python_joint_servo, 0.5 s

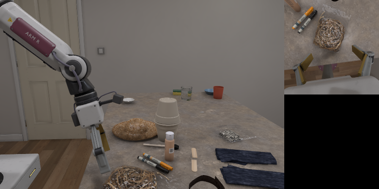R joints 4 6 123 -9 36 -5, 457 -57 85, 26 -11 -96, 11 -98 14, 144. Camera 537 -625 428, 4 97 -25, 100 -5 0
arm.servo_j([0.071, 0.108, 2.146, -0.159, 0.621, -0.081])
arm.gripper.move(0.144)

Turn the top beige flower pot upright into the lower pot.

arm.servo_j([-0.102, 0.079, 2.310, -0.542, -0.026, 0.207])
